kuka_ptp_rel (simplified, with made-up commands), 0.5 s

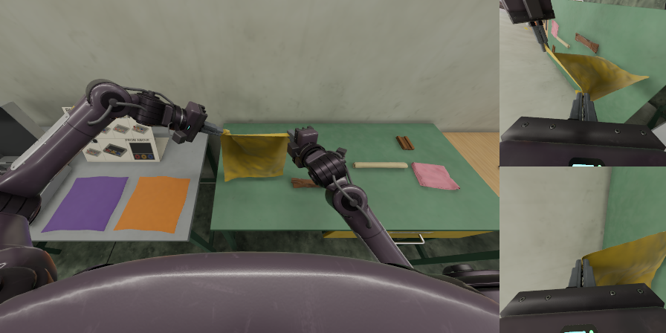R joints -7 31 -18 134 2 -49 -62, 528 -138 1237, 92 21 -34, -34 -7 -94, 2. L joints 54 56 -46 106 -62 8 151, 536 105 1243, 28 -73 -63, -21 59 -78, 2. Torso joints 944. Base. Head 0 56. Camera 126 1 1642, 56 0 -83, 0 -100 0

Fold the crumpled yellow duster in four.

R: GRIP(0.0)
L: PTP_REL {A1 -0.03, A2 0.03, A3 0.04, A4 -0.16, A5 -0.03, A6 0.34, A7 -0.18}
L: GRIP(5.1)
